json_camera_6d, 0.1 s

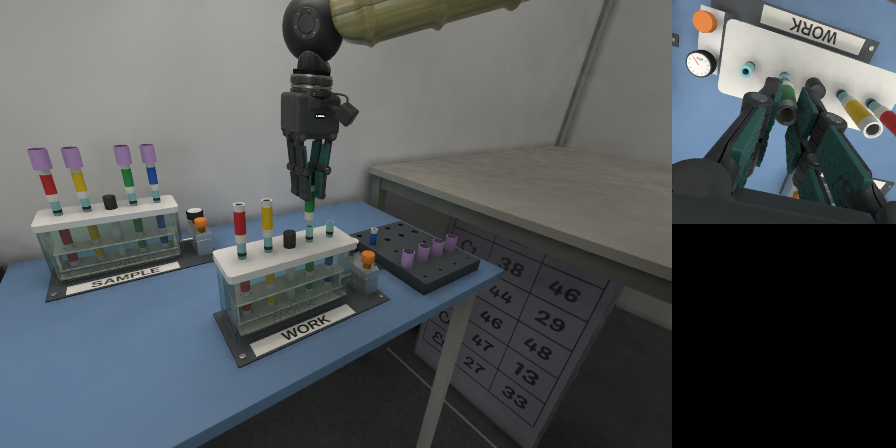R -48 -65 521, -7 91 40, -81 18 -55, 16. Camera 1244, 6 -91 -40
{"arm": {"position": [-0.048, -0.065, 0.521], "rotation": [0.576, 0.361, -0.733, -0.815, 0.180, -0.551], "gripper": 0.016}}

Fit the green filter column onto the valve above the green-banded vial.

{"arm": {"position": [-0.047, -0.060, 0.523], "rotation": [0.576, 0.362, -0.733, -0.815, 0.181, -0.551], "gripper": 0.000}}
